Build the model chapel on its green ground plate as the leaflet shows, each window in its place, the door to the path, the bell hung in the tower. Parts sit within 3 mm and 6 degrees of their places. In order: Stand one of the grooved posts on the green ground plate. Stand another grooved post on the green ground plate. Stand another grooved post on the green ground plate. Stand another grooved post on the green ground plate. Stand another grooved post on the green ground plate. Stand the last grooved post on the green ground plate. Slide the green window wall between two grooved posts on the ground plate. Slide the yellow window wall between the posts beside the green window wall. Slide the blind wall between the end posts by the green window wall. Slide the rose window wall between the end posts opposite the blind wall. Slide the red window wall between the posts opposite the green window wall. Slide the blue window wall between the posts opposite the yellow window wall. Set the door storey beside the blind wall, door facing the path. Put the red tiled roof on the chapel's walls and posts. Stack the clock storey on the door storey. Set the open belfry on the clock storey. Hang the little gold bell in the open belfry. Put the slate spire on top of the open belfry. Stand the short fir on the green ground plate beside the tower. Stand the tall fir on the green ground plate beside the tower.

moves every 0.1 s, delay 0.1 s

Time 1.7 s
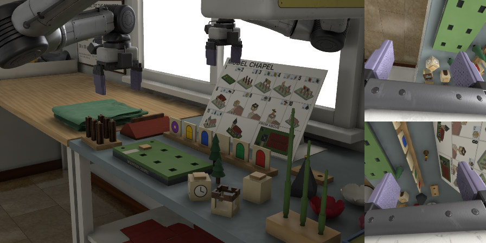C514 R534545607500600500579500561094e612518592 L460554536500600500579500561094e421514464

hold
B504500500
B515500500
B529500500
B543500500
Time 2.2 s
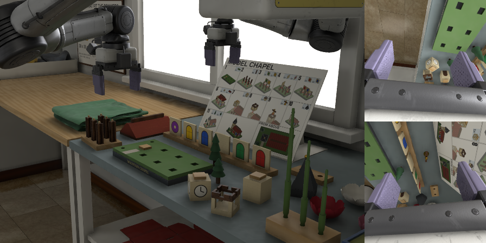C514 R532546610500600500579500561094e611518594 L458555539500600500579500561094e420514466

B554500501
B559500501
B561500500
B558500500
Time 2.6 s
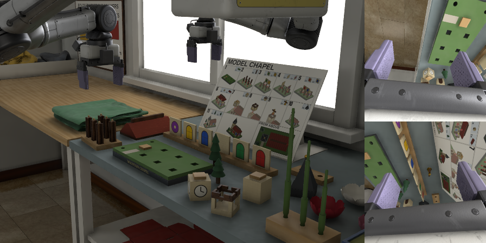C514 R515545631500600500579500561094e593518616 L441554560500600500579500561094e403514488

B552500500
B543500501
B530500500
B515500500
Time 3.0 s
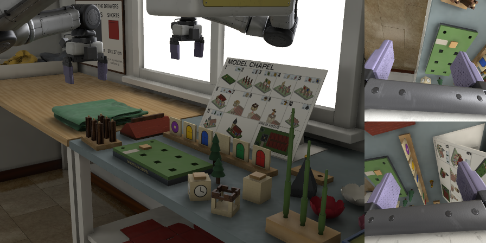C514 R504545646500600500579500561094e583518629 L430554575500600500579500561094e393514501

hold
hold
hold
hold
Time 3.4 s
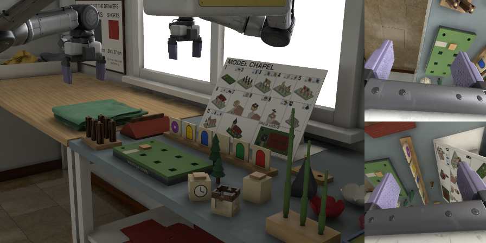C514 R503545647500600500579500561094e581518631 L429554576500600500579500561094e391514504

hold
hold
R500499500 L501501501500500500460
R497491502e498492506 L504506507500500500460
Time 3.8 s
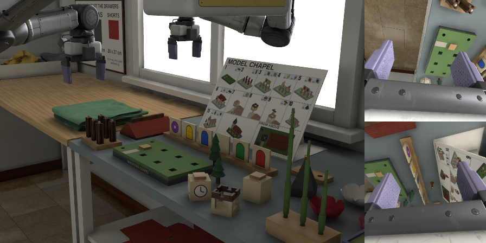C514 R503545647500600500579500561094e581518632 L429554576500600500579500561094e391514504

R492483504e494483513 L509513514500501500460
R481480511e483475519 L514520524
R468482518e471470522 L518526530500502500500
R459483523e463469521 L520530534500502500460
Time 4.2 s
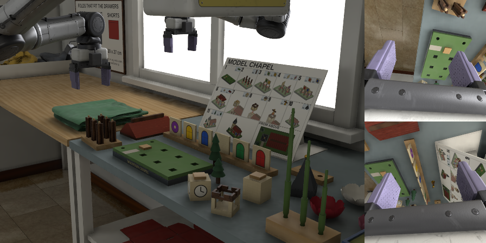C514 R495538651500600500579500561094e574508639 L435562585500600500580500560079e396518513

R457484524e458477515 L520532534500502500460
R457484524e454486508 L519535532501502500461
R457486523e453488504 L516536528501502500500
R458486523 L511535520
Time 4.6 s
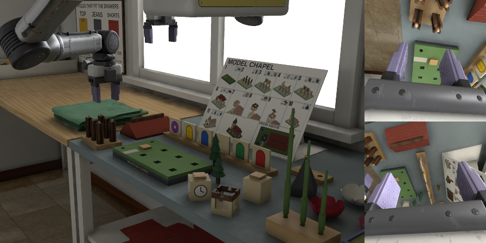C514 R477531662500600500579500561094e555500643 L442577599500600499582500557044e407524525

R461487521 L506531511
R470490516 L502524504
R479494511 L500516500
R490497506 L500508500
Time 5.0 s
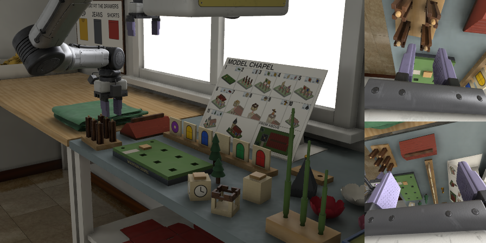C514 R463527669500600500579500561094e539495643 L444588602500600500582500557031e413527528

L500503500500501500500
R500500500
hold
L500501500
L500508500501500501500
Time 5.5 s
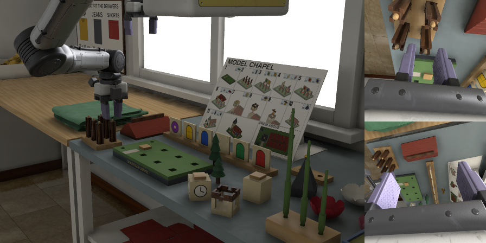C514 R462526669500600500579500561094e538494643 L444589602500600500583500556031e413527528

L500516500501501501500
L501523500
L500525500
L500521500
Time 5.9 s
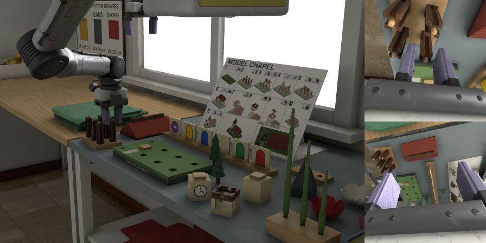C514 R462526669500600500579500561094e538494643 L444596602500600500583500556031e416530528

L500514499
L500507500
hold
hold
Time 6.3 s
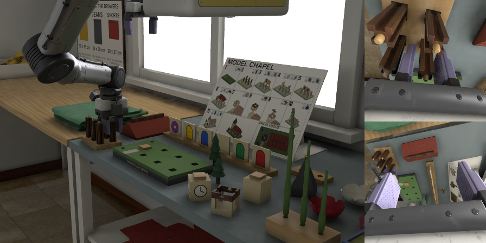C514 R462526669500600500579500561094e538494643 L444601602500600501583500556031e418531528

hold
L500500499500500500469
hold
L500500500
hold
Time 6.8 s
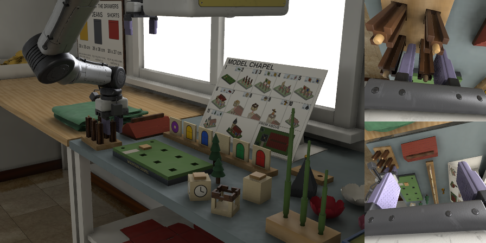C514 R462526669500600500579500561094e538494643 L444601602500600501583500556023e418532528

hold
hold
hold
hold
L500491500
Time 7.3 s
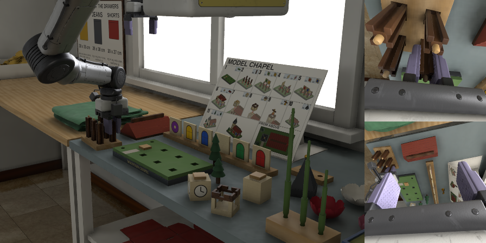C514 R462526669500600500579500561094e538494643 L444601602500600501583500556018e418531528

L500480500e490492500
L502468498e485489498
L506462494500500500500e485490496
L519469483e490497491
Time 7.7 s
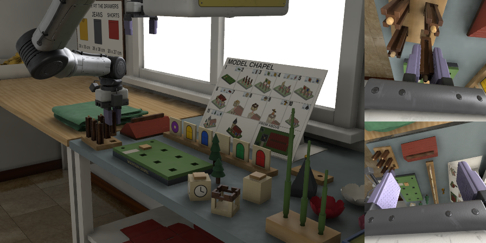C514 R462526669500600500579500561094e538495643 L445589601499600501583500556018e413528527

L531481471e496504487
L539493464499499500500e502511485
L541499463e506514485
L541501464500499500500e509515487
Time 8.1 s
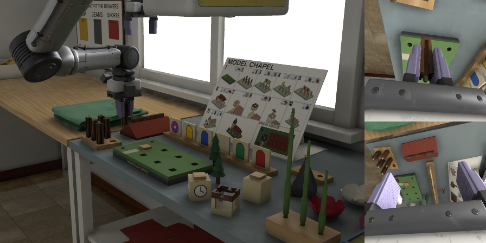C514 R462526669500600500579500561094e538494643 L460584587499600501583500556018e413531521

L540501464500499500500
L540501464
L541501464499499499500
L541501464499498499500
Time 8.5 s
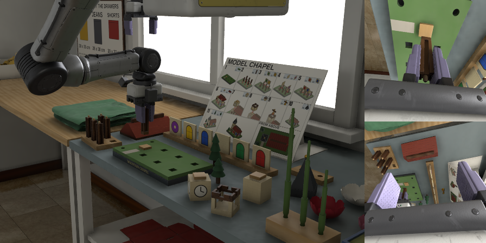C514 R462526669500600500579500561094e538494643 L475584574499600501582500557018e416537517

L540501463e518515491
L540501463500499500500e519515492
L540501464500499500500e523516491
L540501464e526516490
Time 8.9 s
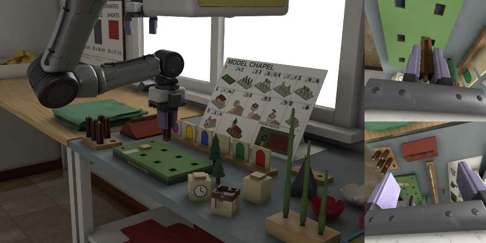C514 R462526669500600500579500561094e538494643 L493585558500600501581500559018e424543512

L539502464499499500500e526515490
L533506470
L524511478
L513513488
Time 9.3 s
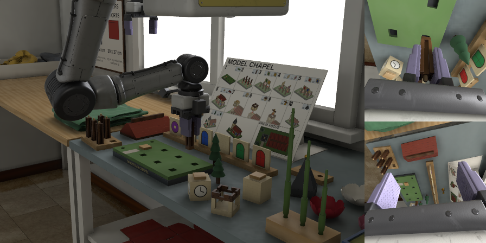C514 R463526669500600500579500561094e538494643 L509587543500600500580500560018e437551507

L505513495
L500508499
hold
hold
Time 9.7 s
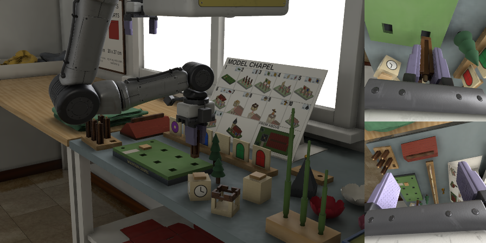C514 R462526669500600500579500561094e538494643 L510591542500600500580500560018e438552505

hold
L500507500
L500514500
L500513500
L500509500
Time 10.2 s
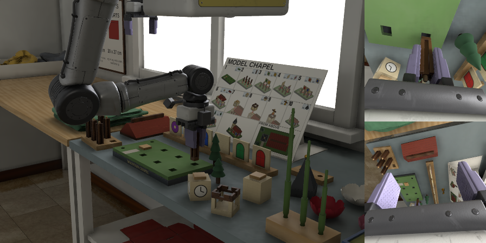C514 R462526669500600500579500561094e538494643 L510595542500600500580501560018e438552504

L500506500
L500506500
L500507500
L500506500
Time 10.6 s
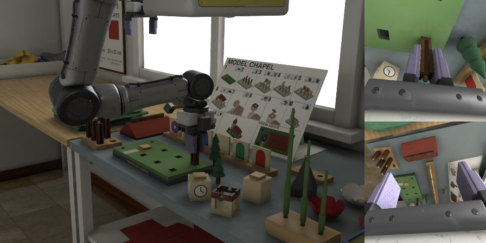C514 R462526669500600500579500561094e538494643 L510597542500600500580500560018e438552504

Le498499502
hold
hold
hold
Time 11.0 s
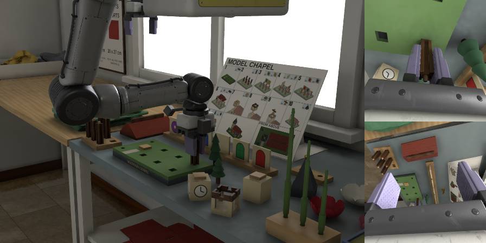C514 R462526669500600500579500561094e538494643 L510598542500600500580500560018e438552504

L500501500500500500510
hold
hold
hold
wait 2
